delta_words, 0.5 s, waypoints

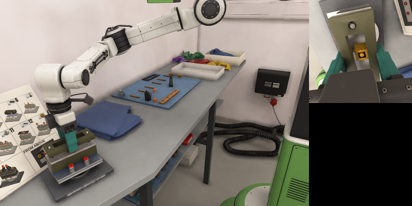R -289 420 608, 2 100 0, -65 1 76, 56. Base. Camera 1397, -1 42 91, 100 3 0

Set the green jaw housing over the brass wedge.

R left 1 down 2 away 1 close 10 B500500500
